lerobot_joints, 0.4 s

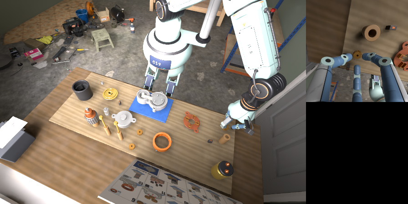R joints -48 44 81 -9 49 157, 375 437 855, 1 0 -100, -25 -97 -1, 30, tips 0 -23 146, 20 12 147, -19 11 146. Torso joints 251. Base. Camera 782 206 1438, -54 -17 -82, -36 93 4
{"j1.pos": -47.6, "j2.pos": 43.8, "j3.pos": 81.4, "j4.pos": -9.0, "j5.pos": 48.6, "j6.pos": 157.4, "grip.pos": 21, "thumb_x.pos": 0.0, "thumb_y.pos": -22.6, "thumb_z.pos": 146.3, "index_x.pos": 20.2, "index_y.pos": 11.6, "index_z.pos": 146.6, "middle_x.pos": -19.4, "middle_y.pos": 11.3, "middle_z.pos": 146.4, "t1.pos": 251.1, "forward.pos": 0.0, "left.pos": 0.0, "turn_left.pos": 0.0}

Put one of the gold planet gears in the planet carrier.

{"j1.pos": -47.1, "j2.pos": 46.1, "j3.pos": 81.3, "j4.pos": -9.2, "j5.pos": 46.5, "j6.pos": 157.4, "grip.pos": 21, "thumb_x.pos": 0.0, "thumb_y.pos": -22.8, "thumb_z.pos": 146.4, "index_x.pos": 20.3, "index_y.pos": 11.5, "index_z.pos": 146.2, "middle_x.pos": -19.6, "middle_y.pos": 11.6, "middle_z.pos": 146.1, "t1.pos": 251.1, "forward.pos": 0.0, "left.pos": 0.0, "turn_left.pos": 0.0}
